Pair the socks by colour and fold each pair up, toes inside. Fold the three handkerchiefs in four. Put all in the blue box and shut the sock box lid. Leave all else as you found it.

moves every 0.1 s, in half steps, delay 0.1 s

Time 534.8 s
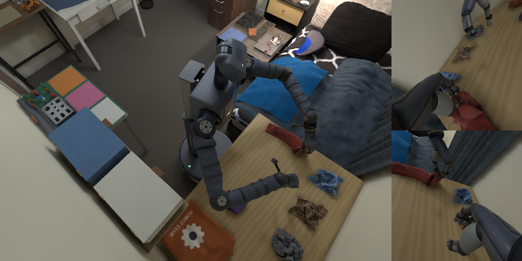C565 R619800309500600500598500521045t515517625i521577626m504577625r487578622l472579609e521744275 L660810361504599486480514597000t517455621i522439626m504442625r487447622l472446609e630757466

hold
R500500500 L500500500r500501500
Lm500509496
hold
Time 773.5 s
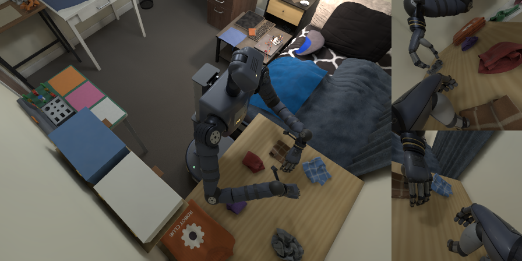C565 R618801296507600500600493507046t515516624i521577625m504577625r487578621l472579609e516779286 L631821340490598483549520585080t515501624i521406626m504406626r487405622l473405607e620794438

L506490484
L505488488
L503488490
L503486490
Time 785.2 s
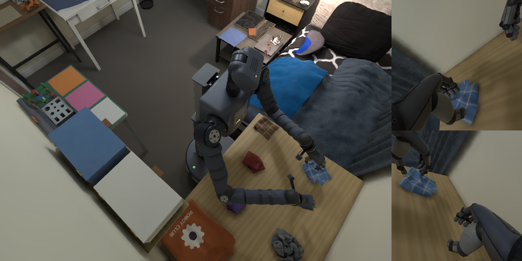C565 R636803281510599499599490493046t515516624i521577625m504577625r487578621l472579609e531777288 L666808333513599491419516556040t514480624i521426625m504425625r487425622l473422610e616795423

R478496458500520494500 L514510462497476497500e518480463
R480494459498516496500 L514512462497472497500e515478458
R480496462500512497500 L515516461500470497500e513476451
R482496463500510497500 L514520459500470497500e509476447
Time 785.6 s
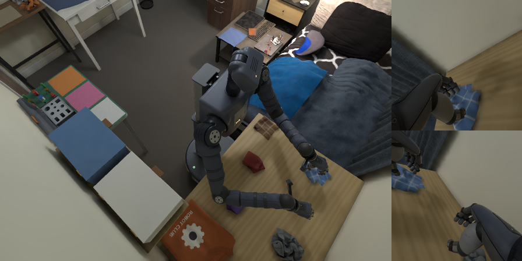C565 R632802272514599497597485480046t515516624i521577625m504577625r487578621l472579609e525778287 L670810325517598493410518539040t514480624i521426625m504425625r487425622l473422610e620791415

R483498467500508497500 L513524461500472497500e497480445
R485498471498508499500 L510526467500472497500e486484446
R487496478498510499500 L507528474500472497500e481484449
R492498488500508497500 L503530484498476496500e483488462
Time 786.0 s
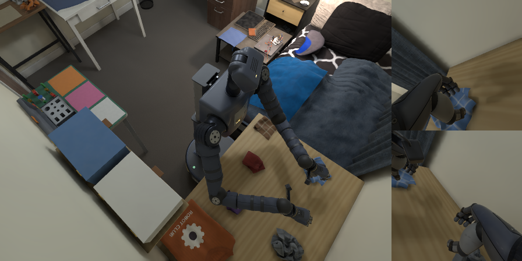C565 R628802265516599495595484473046t515516624i521577625m504577625r487578621l472579609e521778285 L673816317520598497404520518040t514480624i521426625m504425625r487425622l473422610e620786402

R497500495500506497500 L501532493500482497500e494490476
R498500499500504500500 L501536498500490500500e505492491
R500498500 L501538498e504496498
L502536501
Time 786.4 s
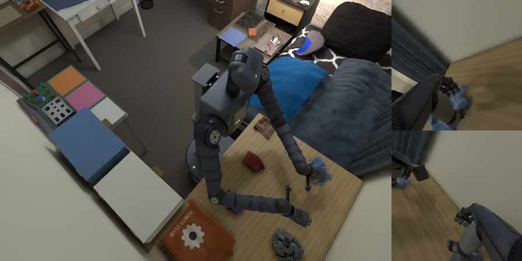C565 R627802263517598495594483469046t515516624i521577625m504577625r487578621l472579609e520778286 L673823315521598500402521507040t514480624i521426625m504425625r487425622l473422610e619784396

L500530500
L497518500
hold
Lt501499500r500506500l500505500
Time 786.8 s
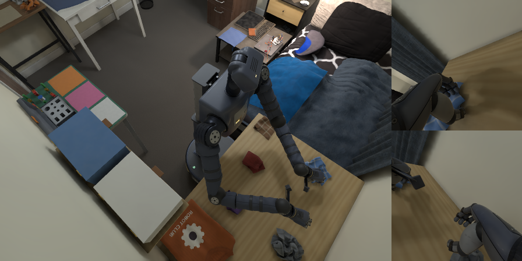C565 R627801263517598495594483469046t515516624i521577625m504577625r487578621l472579609e520778286 L673828315521598499402521507038t514479624i521426625m504425625r487425622l473422610e618784396

L502504501t501495499i500502500m500502499l500506500
L502506501t502489498i500505499m500504499
Lt502484497i500508499m500505499
L500502500t501487497i500507499m500504499r500502500l500502500
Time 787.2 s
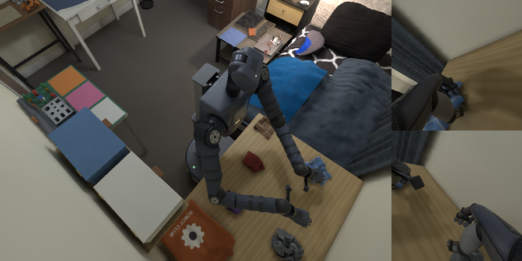C565 R627802263517598495594483469046t515516624i521577625m504577625r487578621l472579609e520778286 L673829315521598499402521507028t515472623i521430624m504428625r487430622l473428610e618784396

Lt501491498i500506499m500504499r500503500l500503500
Lt500495499i500504500m500504500r500504500l500504500
Lt500496500i500503500l500504500
L500500500t500496500i499503500m500504500r500503500l500504499
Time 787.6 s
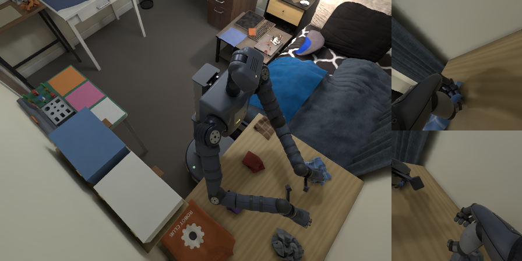C565 R628801263517598495594483469046t515516624i521577625m504577625r487578621l472579609e520778286 L673829315521598499402521507010t516460620i521437624m504433624r488434622l472432610e618784396

L500502500t500496499i499504499r500504500l500504499
Lt500496499i500504499m500504500r500504500l500503500
L500502500t500497499i500504499m500503500r500503500l500503500
Lm500503500r500502500
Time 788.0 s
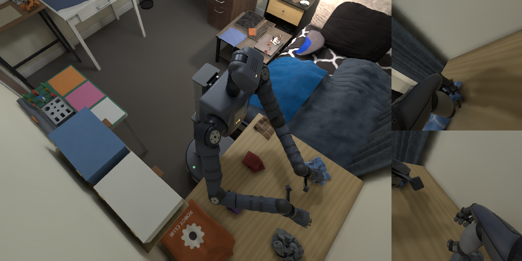C565 R628802263517598495594483469046t515516624i521577625m504577625r487578621l472579609e520778286 L673829315521598499402521507002t516456620i521441623m504438624r488438622l472436609e618784396

Lt500497500i500503500r500502500l500502500
Lt500496499m500502500r500502500
Li500504500m500502500r500502500l500502500
Lt500495498i500505499m500503499r500502500l500502500
Lt500494498r500502500l500502500
Li500505498m500503499r500502500l500502500
hold
Li500506498
Lt501490496i499508497m501504499
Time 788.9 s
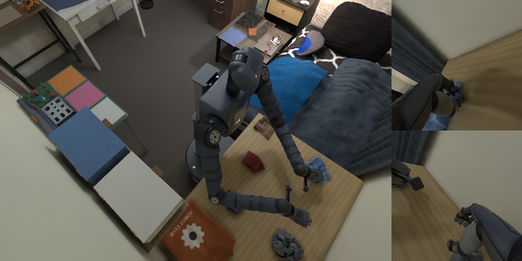C565 R628802263517598495594483469046t515516624i521577625m504577625r487578621l472579609e520778286 L673829315521598499402521507000t516456621i521441624m504441624r488444622l472442609e618784396

Lt502481491i499513495m501507498
Lt502479489i499515494m501507497r500501500
Lt502478489m500507497l500501500
L499498502m500508497r500501500
R502500501 L495490503500502500500i500516494r500501500l500501500
R502500504 L493480505500506500500t503478488i500517493r500501500l500501500
R502500507500498500500 L492470509500508500500i499518493m501509496r500502500l500502500
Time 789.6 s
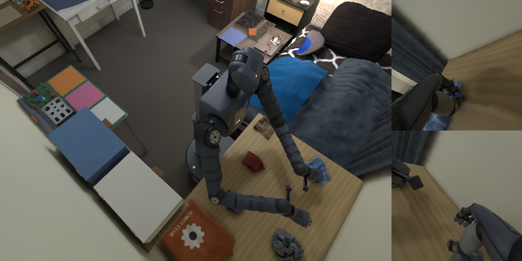C565 R628802263517598495594483469046t515516624i521577625m504577625r487578621l472579609e520778286 L672828315521598499403521508000t517455621i521441625m504442625r488445622l472443609e618784397

R502500510 L490464512500508500500
R501498511500498500500 L487458512500510500500
R501500514500498500500 L487456515500512500500t502477488
R501502514499496502500 L486454520500518500500
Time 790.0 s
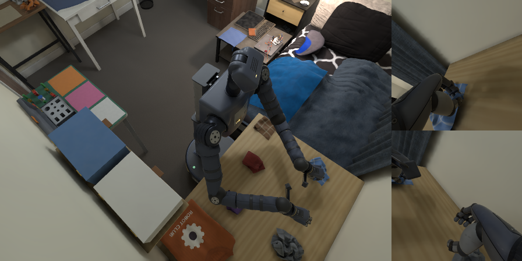C565 R628802266517598495594483471046t515516624i521577625m504577625r487578621l472579609e521779286 L670818318521598497404521517000t517455621i520441625m505442625r488447622l472445609e620787403

R501502520500492503500 L483450523500524500500e522504545
R500500524500492503500 L484448528500526500500e526500549
R499502526500492503500 L483448533500526500500
R498504527502492501500 L484448534502528501500
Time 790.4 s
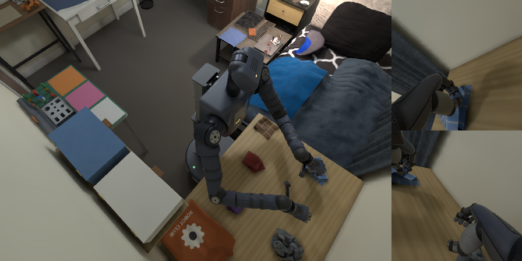C565 R628802271515599496596485476046t515516624i521577625m504577625r487578621l472579609e521779286 L666807324520598493409522535000t517455621i520441625m505442625r488447622l472445609e625787414

R498504530502492501500 L488450535502528501500
R500504531502490504500 L493454533500528500500
R500504534502490504500 L495460533499528502500
R501502535500490503500 L500464534500528503500
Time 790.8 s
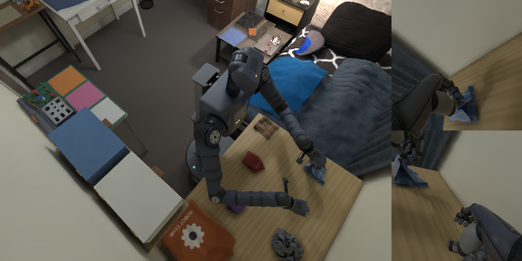C565 R628803277513599498598487483046t515516624i521577625m504577625r487578621l472579609e521779287 L664797331518598489418521553000t517455621i520441625m505442625r488447622l472445609e630786425

R500502537500490503500 L500466534502528501500
R500502534500492503500 L503468534500526500500
R500504534502492504500 L504472532500526500500
R500502534502492504500 L506476529500522500500
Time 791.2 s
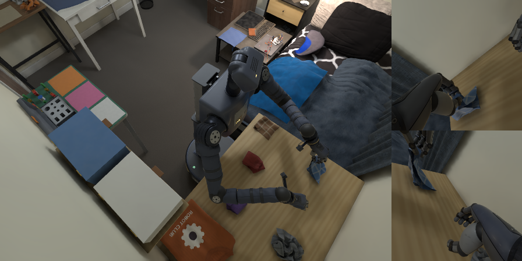C565 R628804284511599499599489489046t515516624i521577625m504577625r487578621l472579609e522780288 L664791338516598486429521567000t517455621i520441625m505442625r488447622l472445609e634784433

R501502530500492503500 L508480528499520502500
R499502526499494502500 L506486524499518502500
R500502521500496503500 L507488519500514500500
R500500513
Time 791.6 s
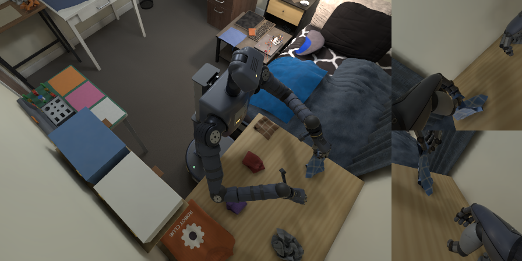C565 R628804291509600499599491494046t515516624i521577625m504577625r487578621l472579609e523780288 L665787343513598484440521577000t517454621i520441625m505442625r488447622l472445609e637780442

L503498503
hold
hold
hold
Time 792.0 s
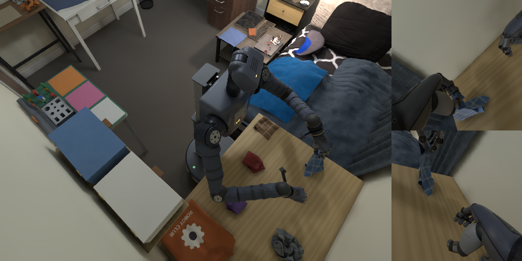C565 R628804292508600500599492494046t515516624i521577625m504577625r487578621l472579609e523781289 L666786344513598484441521578000t517454621i520441625m505442625r488447622l472445609e638779444

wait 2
R506500508500502497500t500505500i500495500m500495500r500495500l500495500
R515500516500502494500
R522502524501504493500i500495500m500495500r500495500l500495500
R523504528502506491500t500504500i500496500m500496500r500496500l500496500
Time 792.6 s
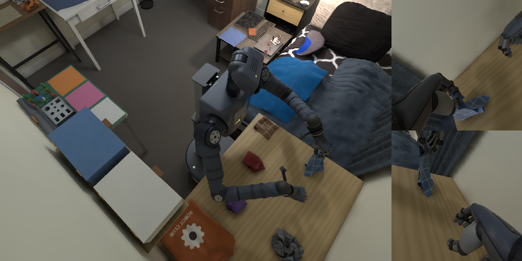C565 R629804293510599499599490494039t515520624i521573625m504574625r487574621l472575609e524781290 L666787344513598484441521578000t517454621i520441625m505442625r488447622l472445609e638779444

R526506531502506491500
R528506532502508491500t501503500i500497500m500499500l500499500
R531508535502508489500t501512497i500493498m500497499
R533510539502508489500t500502500i500499500m500499500
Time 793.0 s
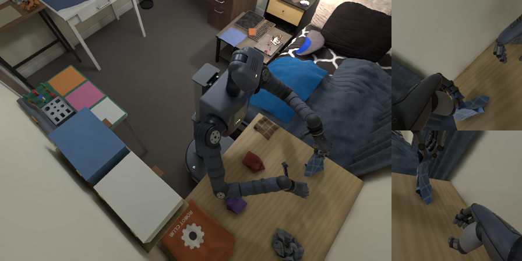C565 R635805300517599500598484488031t515523624i521569625m504570625r487570621l472572609e527785295 L666787344513598484441521578000t517454621i520441625m505442625r488447622l472445609e638779444

R534512540502508489500t500498501i500503501
R534514540503508487500i500504501m500501501
R536516538503510487500
R537516540502510486500t500499500e517518538
